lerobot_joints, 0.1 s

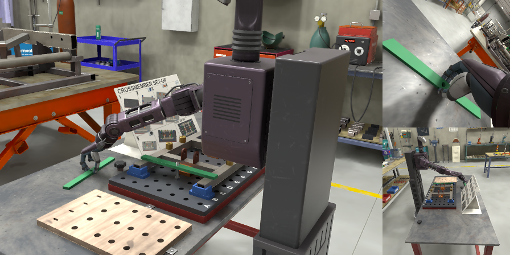R joints 68 18 -94 47 60 -35 35, 664 -101 -8, 0 -1 -100, 98 19 0, 19, tips 12 23 104, 20 55 105, 5 55 105, -9 34 53, -18 33 48. Torso joints 695. Base. Camera -337 836 588, 51 -81 -31, -84 -54 3
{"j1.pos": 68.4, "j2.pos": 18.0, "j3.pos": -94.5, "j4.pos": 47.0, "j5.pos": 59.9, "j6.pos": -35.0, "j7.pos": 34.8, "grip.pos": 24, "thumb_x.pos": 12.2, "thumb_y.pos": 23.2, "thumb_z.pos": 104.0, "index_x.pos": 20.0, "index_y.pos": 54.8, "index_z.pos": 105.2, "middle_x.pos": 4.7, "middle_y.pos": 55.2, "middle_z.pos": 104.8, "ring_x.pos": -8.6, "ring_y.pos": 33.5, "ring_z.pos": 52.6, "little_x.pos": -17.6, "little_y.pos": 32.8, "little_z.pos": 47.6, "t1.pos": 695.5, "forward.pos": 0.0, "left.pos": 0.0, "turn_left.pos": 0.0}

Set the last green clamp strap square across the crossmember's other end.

{"j1.pos": 69.6, "j2.pos": 19.6, "j3.pos": -94.3, "j4.pos": 50.7, "j5.pos": 58.7, "j6.pos": -36.9, "j7.pos": 36.8, "grip.pos": 5, "thumb_x.pos": 14.3, "thumb_y.pos": 43.2, "thumb_z.pos": 97.1, "index_x.pos": 18.6, "index_y.pos": 44.6, "index_z.pos": 102.1, "middle_x.pos": 4.4, "middle_y.pos": 46.0, "middle_z.pos": 101.1, "ring_x.pos": -8.6, "ring_y.pos": 33.6, "ring_z.pos": 51.3, "little_x.pos": -16.8, "little_y.pos": 32.8, "little_z.pos": 46.4, "t1.pos": 695.6, "forward.pos": 0.2, "left.pos": 0.1, "turn_left.pos": 0.0}
